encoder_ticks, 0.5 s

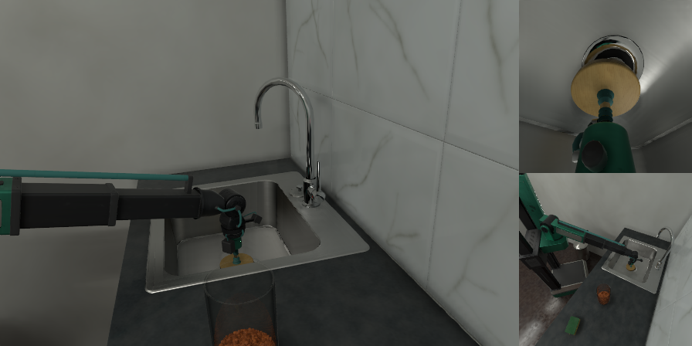R joints 28 74 162 185 0 -74 -28, 753 -370 25, 0 0 -100, 0 -100 0, 0. Torso joints 577. Camera 20 -948 661, 78 51 -36, 53 -85 -6
2364,2888,162,185,2048,1208,1732,0,577

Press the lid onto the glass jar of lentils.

2364,2914,157,181,2048,1182,1746,0,577
